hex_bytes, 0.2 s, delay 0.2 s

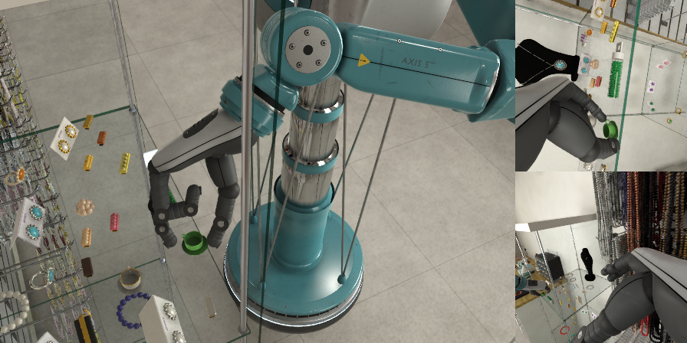R -254 177 826, 53 61 -59, -63 -18 -75, 96, tips 15 -12 123, 21 106 124, 4 106 125. L -56 449 318, 1 84 -54, 100 0 2, 18, tips 15 -24 124, 15 -70 125, 6 -43 68. Camera 465, 2 74 67, 100 -3 0

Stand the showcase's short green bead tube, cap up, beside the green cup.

8008008008008008000008008008008008008008008008007F47FA79E800800800D168008008008008008008007FF814
